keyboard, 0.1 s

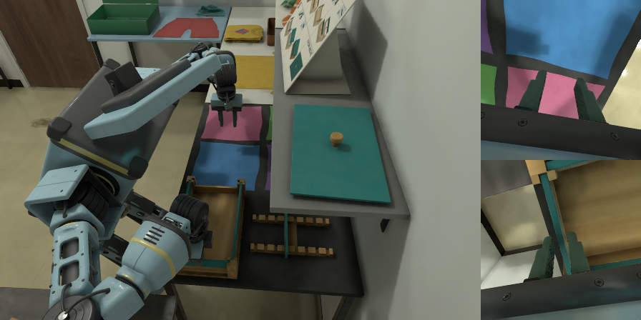R -134 822 462, 0 100 0, 9 0 100, 20. L -66 778 1008, 0 100 0, -100 0 10, 40. Base. Camera 910, -2 70 72, 100 3 0

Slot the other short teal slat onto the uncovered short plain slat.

R> d2 r5 w1 q2
